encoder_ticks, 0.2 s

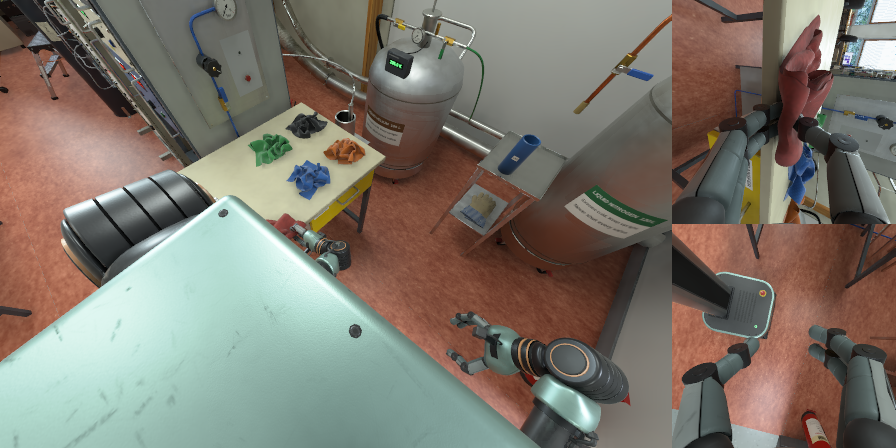R joints -12 6 126 34 -112 -1, 322 -156 922, -5 43 -90, 96 25 7, 55, tips 0 -36 145, 12 35 147, -12 36 147. L joints -13 -5 83 -70 -82 -71, 312 417 795, -1 90 -43, 0 43 90, 2, tips 0 14 147, 12 -6 148, -12 -6 147. Torso joints 803. Base. Head 40 60. Camera 103 42 1548, 38 32 -87, 64 -77 0
1907,2120,3486,2438,772,2040,55,0,-36,145,12,35,147,-12,36,147,1899,1996,2990,1251,1112,1236,2,0,14,147,12,-6,148,-12,-6,147,803,0,0,2048,2504,2730

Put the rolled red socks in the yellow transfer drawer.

1907,2120,3486,2438,772,2040,55,0,-36,145,12,36,147,-12,35,147,1895,1999,3012,1276,1109,1221,0,0,-14,131,12,17,136,-12,14,136,803,0,0,2048,2503,2730
